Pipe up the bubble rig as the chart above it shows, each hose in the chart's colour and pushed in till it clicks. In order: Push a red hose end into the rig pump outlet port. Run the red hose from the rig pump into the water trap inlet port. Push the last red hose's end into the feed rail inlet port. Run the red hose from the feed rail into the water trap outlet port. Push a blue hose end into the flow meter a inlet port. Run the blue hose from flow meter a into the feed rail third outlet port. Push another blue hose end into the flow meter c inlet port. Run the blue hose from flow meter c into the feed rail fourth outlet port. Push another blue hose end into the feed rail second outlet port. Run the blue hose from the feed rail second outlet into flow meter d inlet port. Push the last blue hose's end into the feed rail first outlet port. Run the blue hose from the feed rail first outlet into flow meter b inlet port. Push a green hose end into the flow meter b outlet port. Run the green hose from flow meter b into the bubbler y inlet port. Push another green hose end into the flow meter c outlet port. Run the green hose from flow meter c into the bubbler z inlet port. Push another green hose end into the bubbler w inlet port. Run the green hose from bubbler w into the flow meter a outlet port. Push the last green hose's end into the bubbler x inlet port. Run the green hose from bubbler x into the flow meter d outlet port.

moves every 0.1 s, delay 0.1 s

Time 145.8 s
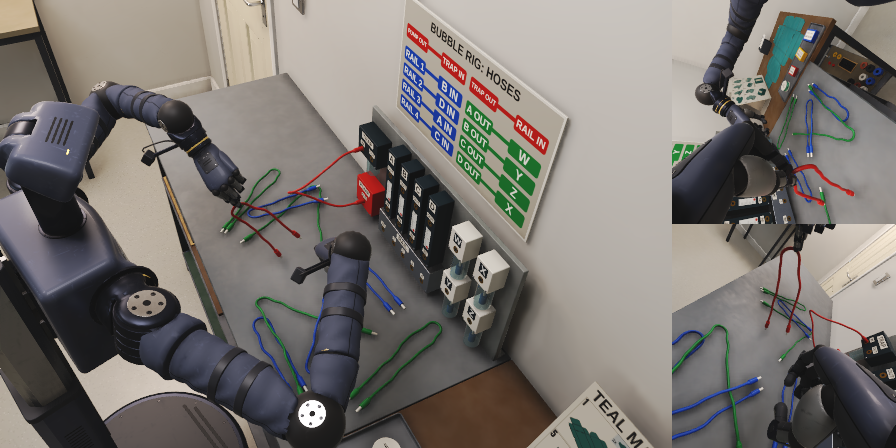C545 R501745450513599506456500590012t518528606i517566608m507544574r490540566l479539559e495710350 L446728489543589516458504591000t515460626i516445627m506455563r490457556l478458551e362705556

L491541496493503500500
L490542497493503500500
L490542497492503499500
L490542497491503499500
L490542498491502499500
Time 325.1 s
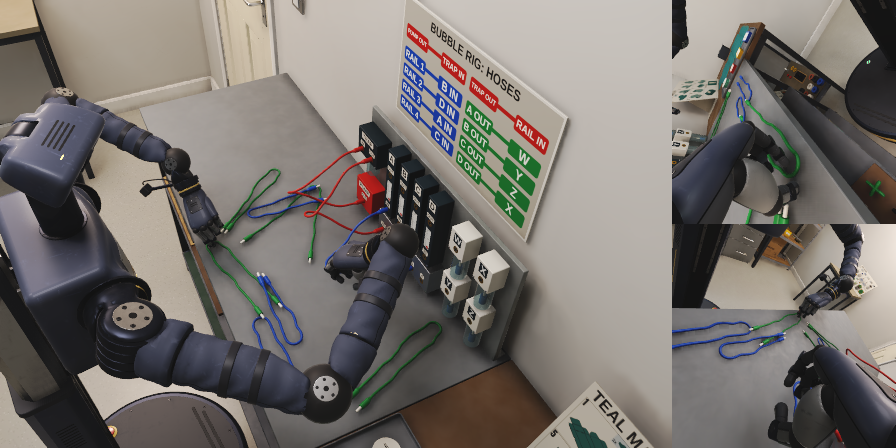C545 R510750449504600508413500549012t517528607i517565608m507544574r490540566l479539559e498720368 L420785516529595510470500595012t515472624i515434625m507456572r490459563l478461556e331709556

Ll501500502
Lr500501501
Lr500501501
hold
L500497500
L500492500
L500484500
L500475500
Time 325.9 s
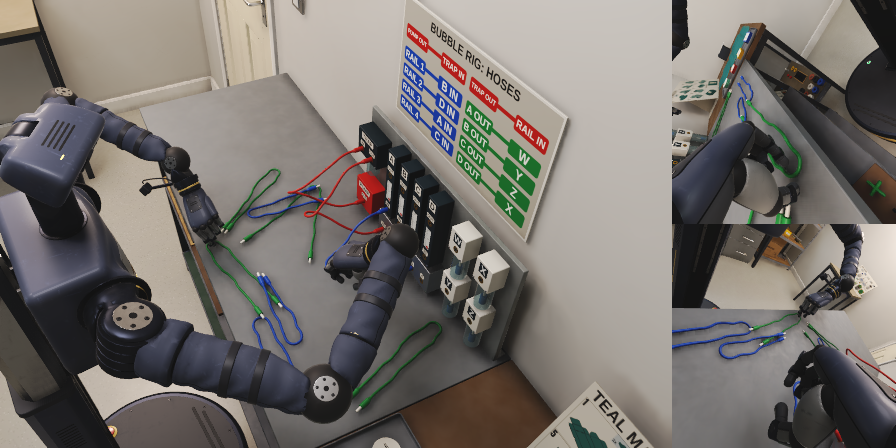C545 R510750449504600508413500549012t517528607i517565608m507544574r490540566l479539559e499720368 L420783516529595510470500595012t515472624i515434625m507456574r490460566l479461559e330709556

L507468496500499498500
L517464489501498495500
L528468483503497493500e519491507
L536475479503495491500e531489508
L540480476503495490500
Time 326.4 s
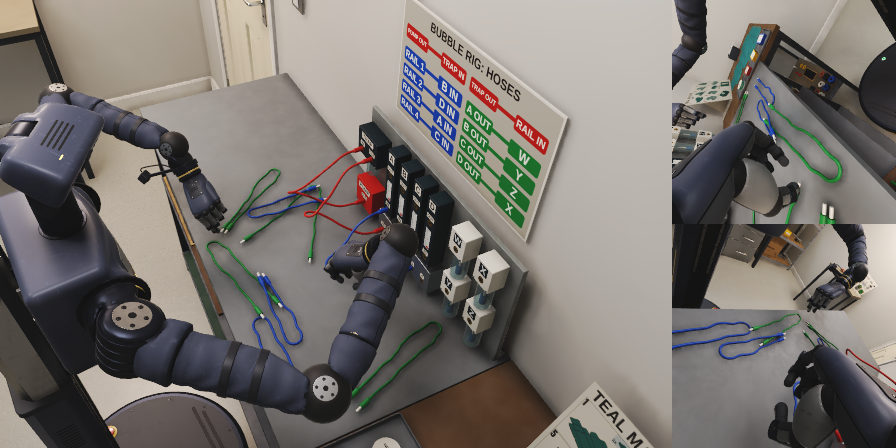C545 R510750449504600508413500549012t517528607i517565608m507544574r490540566l479539559e498720368 L427767512535593513467500594012t515472624i515434625m507456574r490460566l479461559e332705557

L541482476504495490500
L538483477504495490500
L532486480503496491500
L523490485502497493500
L515493491502498496500e519497500
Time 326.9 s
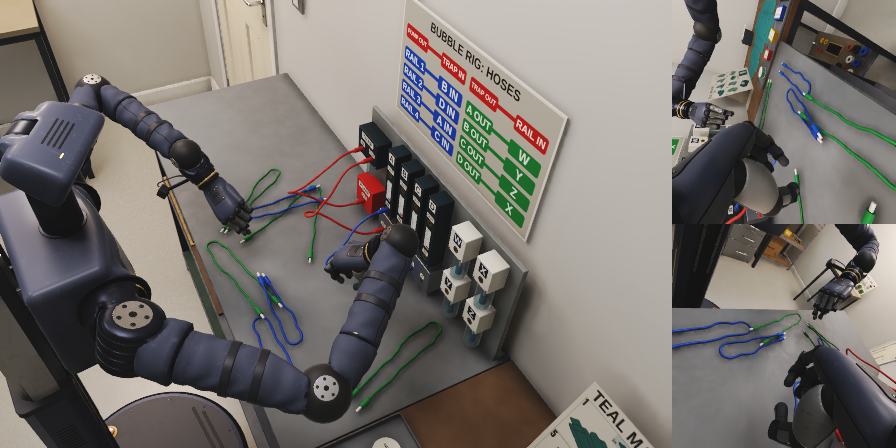C545 R510750449504600508413500549012t517528607i517565608m507544574r490540566l479539559e498720368 L449757500549584523459500591012t515472624i515434625m507456574r490460566l479461559e357702560

L509496496501498497500
L504498499
hold
hold
hold
R492502504499496500500 L499501507501500499500
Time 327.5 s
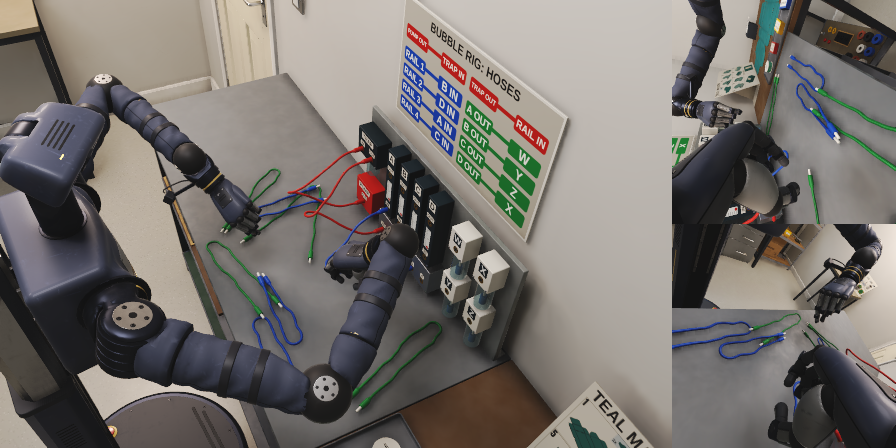C545 R510750449504600508413500549012t517528607i517565608m507544574r490540566l479539559e498720368 L452755498552582525456500590012t515472624i515434625m507456574r490460566l479461559e359702560

R484505509498493501500 L498502516501500498500
R474508515497489501500e503502517 L497504527502500497500
R467510519497487501500e503503521 L496505534502500495500
R462511522496484501500e502506527 L496506539502500494500
R459512523496483502500e501507533 L496506543503500494500
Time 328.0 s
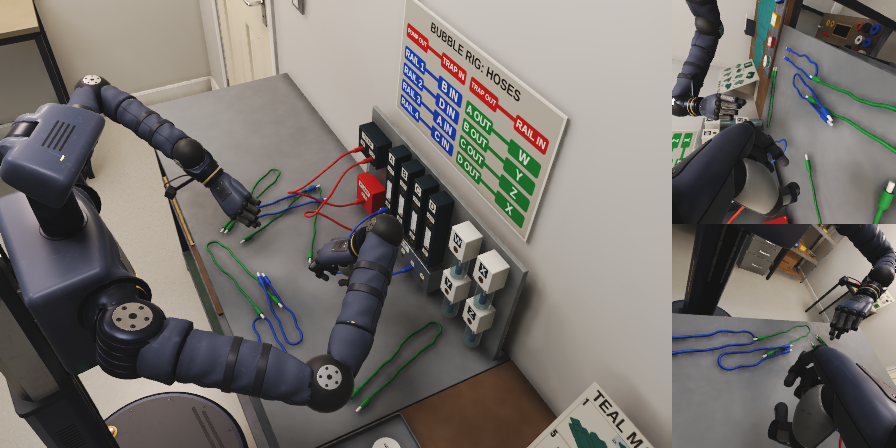C545 R500753454502600505407500536012t517528607i517565608m507544574r490540566l479539559e499722374 L451756508556579527456500590012t515472624i515434625m507456574r490460566l479461559e350703560

R457513524496482502500 L496506544503500494500
R457514524496482501500 L496506543503500494500
R457514524495482500500 L497506538503500495500
R457513524495482500500 L497505531503500496500
R457513524495482500500 L498503522502501497500
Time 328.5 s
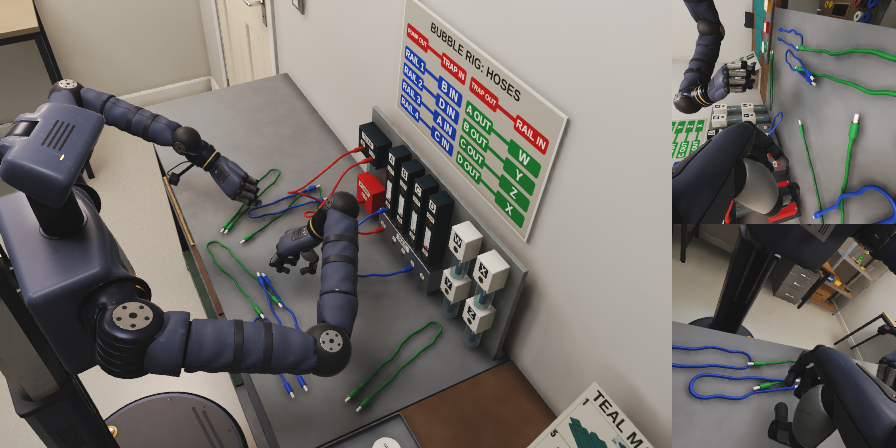C545 R475761468500600496400500500012t517528607i517565608m507544574r490540566l479539559e497727399 L449760533564570531456500590012t515472624i515434625m507456574r490460566l479461559e335705557

R457513523496482500500e487504545 L499501514501501498500
R457513523496483499500e485499546 L500501506501500499500
R457512523496483499500e484491545 L500500501
R463511520497485499500e485483541
R470509516497488499500e485486534
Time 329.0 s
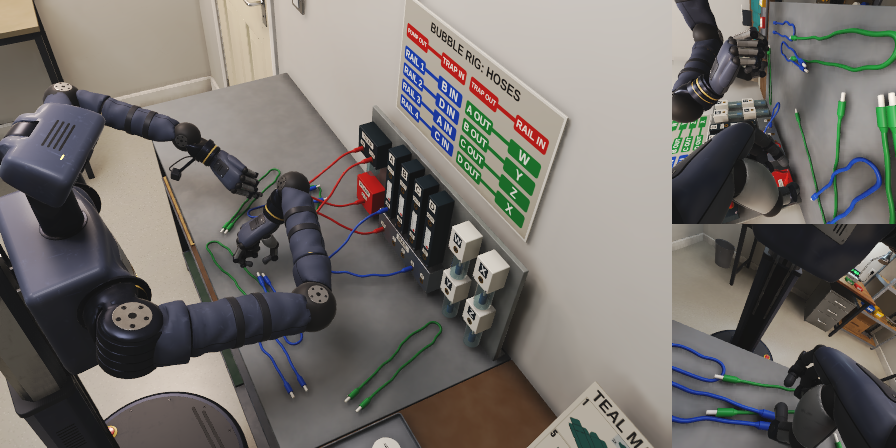C545 R454767479504599488405500470012t517528607i517565608m507544574r490540566l479539559e491726419 L449760538566568532457500590012t515472624i515434625m507456574r490460566l479461559e333706557

R479506511498492500500e487495524
R487504507499494500500
R494502503
hold
hold
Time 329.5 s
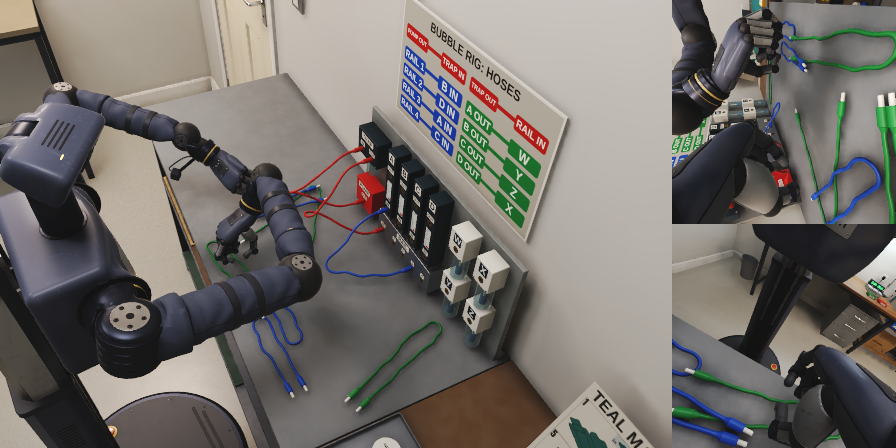C545 R444770484507599486410500456012t517528607i517565608m507544574r490540566l479539559e485723431 L449760538566568532457500590012t515472624i515434625m507456574r490460566l479461559e333706557

hold
R506504503
R512509506500501500500
R516513508
R518515509500501500500
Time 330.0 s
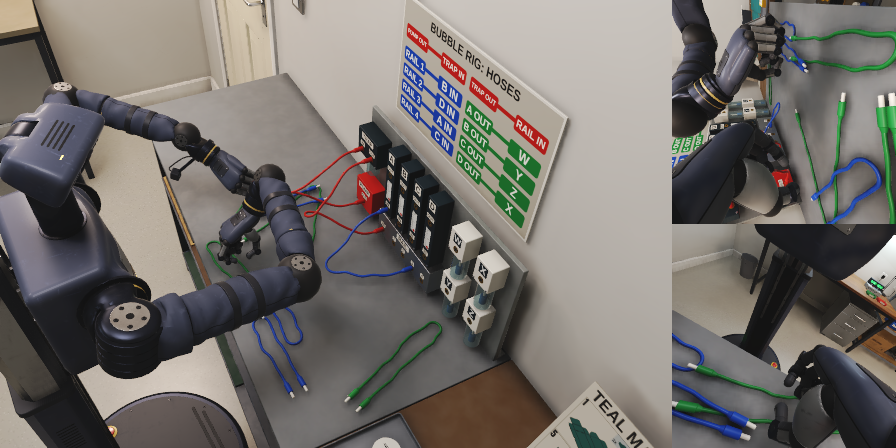C545 R446772485507599486410500457012t517528607i517565608m507544574r490540566l479539559e484724431 L449760538566568532457500590012t515472624i515434625m507456574r490460566l479461559e333706557

R515512507
R510508504
R504503502
R501501501
hold
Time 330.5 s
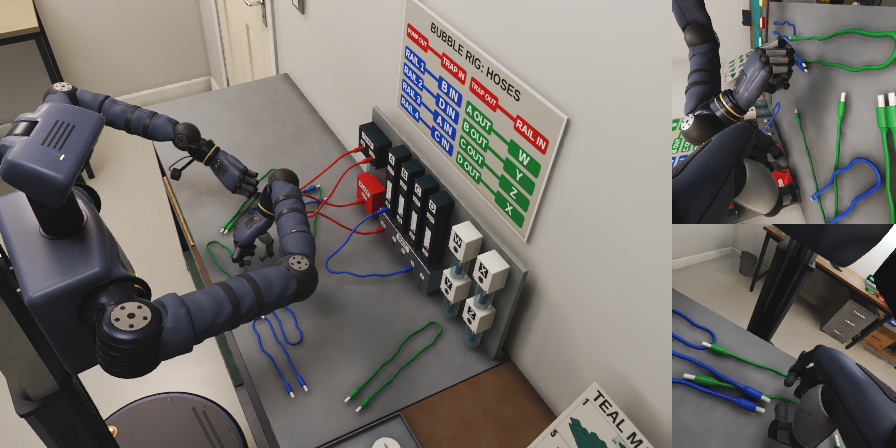C545 R452777488506599485409500458012t517528607i517565608m507544574r490540566l479539559e483725433 L449760538566568532457500590012t515472624i515434625m507456574r490460566l479461559e333706557

hold
R500503497502500498500t500503500i500497500
R501506493505500496500t501504498i501496498r500500499
R501509488507500494500t500502500i500498500r500501500
R501512486508499492500t501504498i501496498r500500499e513499480
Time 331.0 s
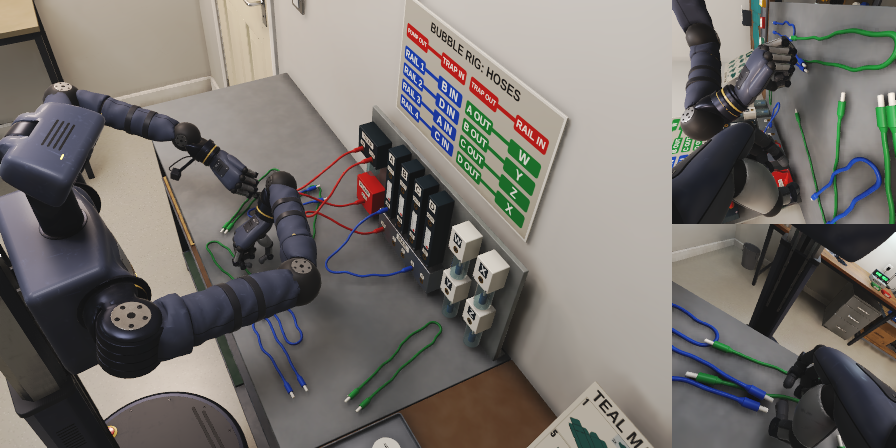C545 R453779487510599490409505458007t517531606i518562607m507544574r490540566l479539559e484726431 L449760538566568532457500590012t515472624i515434625m507456574r490460566l479461559e333706557

R501516489506499494500t500500501i500500501r500500501e509501485
R501518493504499497500t501503499i501496499m500500499r500500499
R500514497t500498501i500502501m500500501r500500501
R500508500r500500501
R500504500r500500501
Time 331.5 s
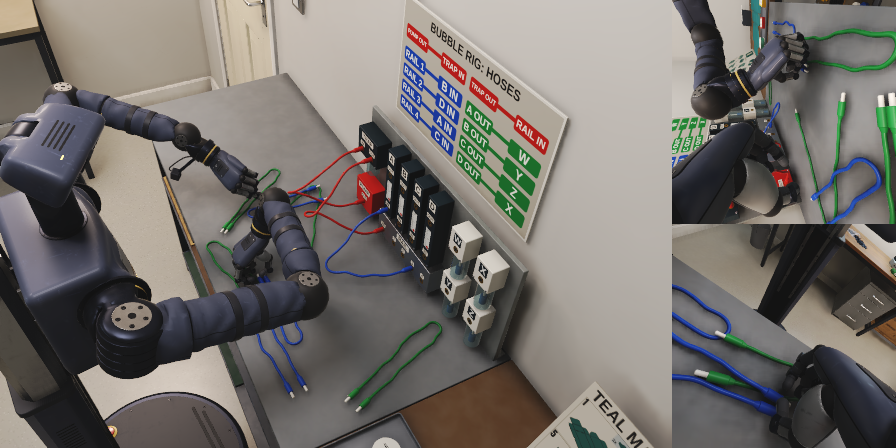C545 R453787483518598499411516457006t518532606i518562607m507544574r490540567l479539559e488728424 L449760538566568532457500590012t515472624i515434625m507456574r490460566l479461559e333706557

Ri499501500r500500499
Rr500500499
hold
hold
Rt499500500
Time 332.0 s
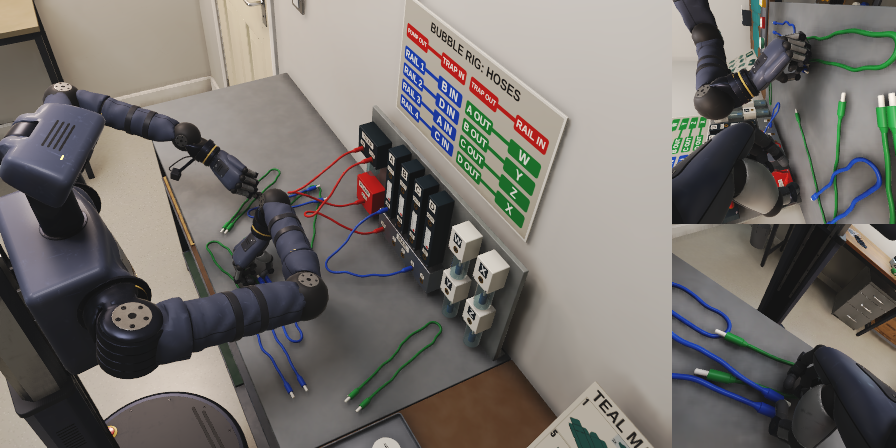C545 R453788483518598498411515457008t518531606i518563608m507544575r490540566l479539559e488728424 L449760538566568532457500590012t515472624i515434625m507456574r490460566l479461559e333706557

hold
Rt500501500i500499500
Rt500505500i500495500
hold
Ri500495500
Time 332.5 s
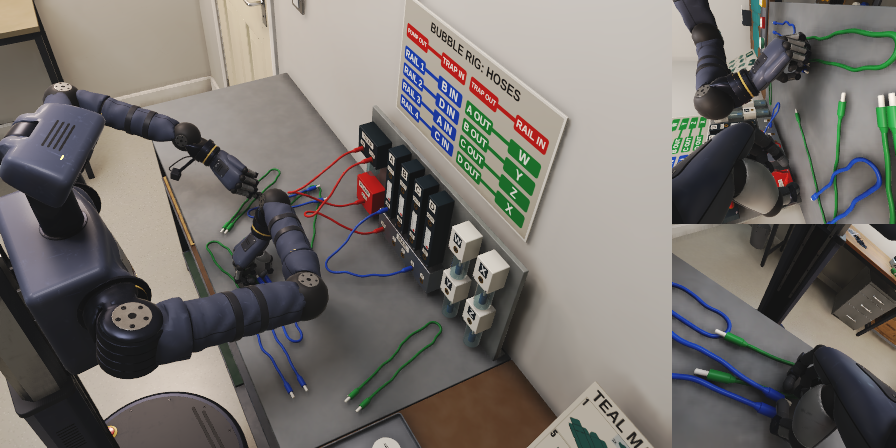C545 R453788483518598499411515457003t517534606i518560608m507544575r490540566l479539559e488728424 L449760538566568532457500590012t515472624i515434625m507456574r490460566l479461559e333706557

Ri500495500
Rt500501500i500495500
Rt501500500i501495500
Rt500499499i500499499
R500500500t501502498i501498498m500500498r500500498l500500499
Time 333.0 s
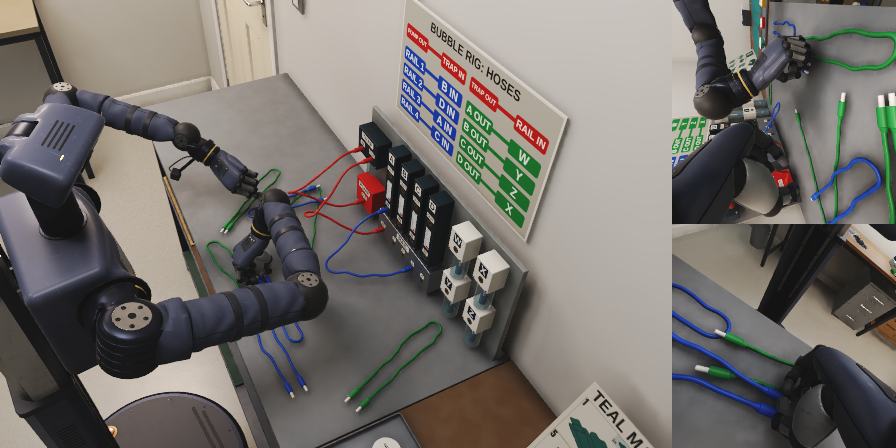C545 R453787483518598499411515457000t517535606i519553608m507544575r490540566l479539559e488728424 L449760538566568532457500590012t515472624i515434625m507456574r490460566l479461559e333706557

Rt501504498i501496498m500500497r500500497l500500497
Rt501505498m500500497r500500497
Rt500503501i500499501m499500502r500500502l500500502
Rt499503502
Rm500500502
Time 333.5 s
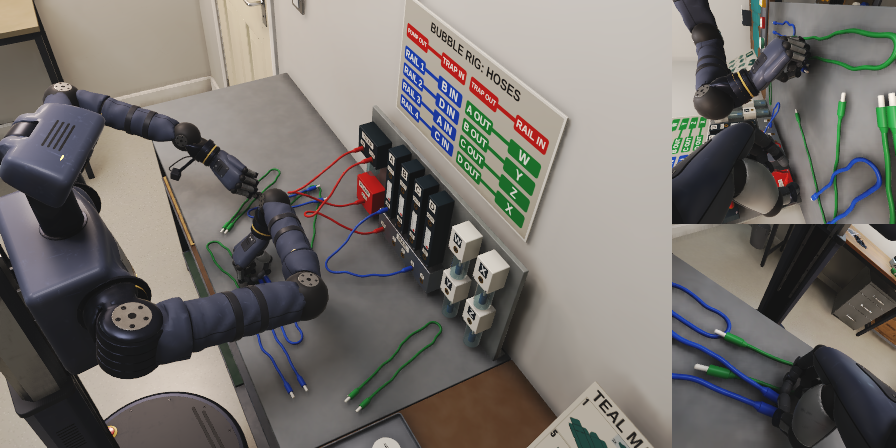C545 R453787483518598499411515457000t518539606i520552608m506544574r490540566l478539559e488728424 L449760538566568532457500590012t515472624i515434625m507456574r490460566l479461559e333706557

Rt500504500
R500500500t500501499i500497499
Rm500500497r500500498l501500498
Rt500501499r500500497
R500497500r500500498
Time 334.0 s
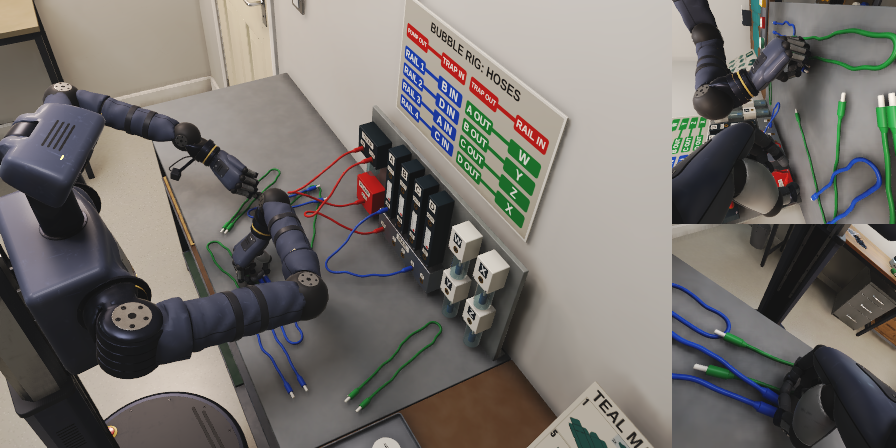C545 R453787483518598498411515457000t517540606i519551608m506544572r490540564l479539558e488728424 L449760538566568532457500590012t515472624i515434625m507456574r490460566l479461559e333706557

R500488500t501497500i500504500m500499500
R500482500t500492501i498511500m500500502r500500502l500500501
R500483499t500489501i498513500l500500502
R500488499t500492500i499510500m500500502
R500494500
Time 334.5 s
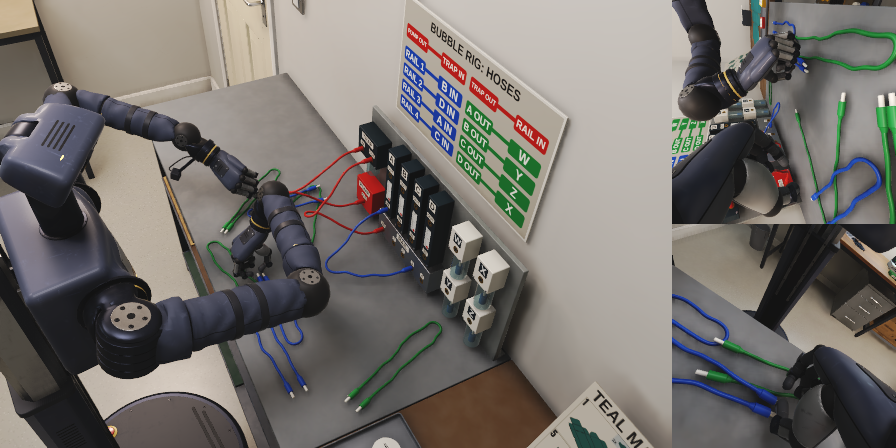C545 R453781483518598499411515457008t517531607i518563608m506544573r490540566l479539559e489725424 L449760538566568532457500590012t515472624i515434625m507456574r490460566l479461559e333706557

R500498500
hold
hold
R495494501498500502500
R489487502495500504500
R483482503493499506500
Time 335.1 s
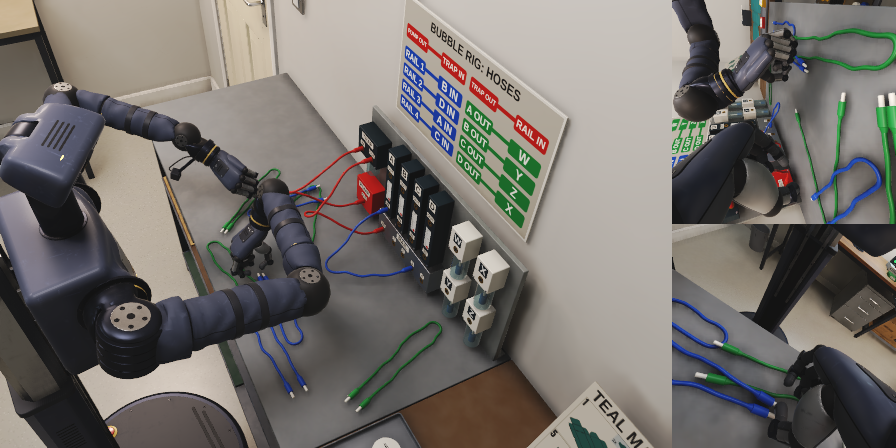C545 R452779483517599497411514457011t518529606i518566608m506543574r490540566l479539560e488725425 L449760538566568532457500590012t515472624i515434625m507456574r490460566l479461559e333706557

R481481502493499506500
R484484502494499505500
R490489501496499504500
R496494500
hold
